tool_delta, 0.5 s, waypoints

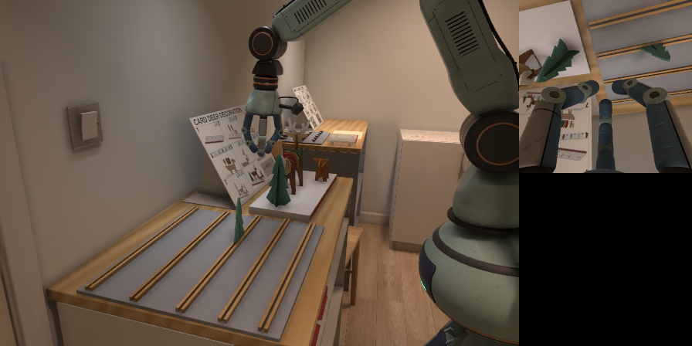R 5 209 914, -6 100 6, -87 -2 -49, 20, tips 0 -18 147, 16 9 147, -16 9 147. Base. Camera 422, 0 29 96, 100 0 0

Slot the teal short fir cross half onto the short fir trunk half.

R546567523509492564501t500500500i500500500m500500500 B500500500
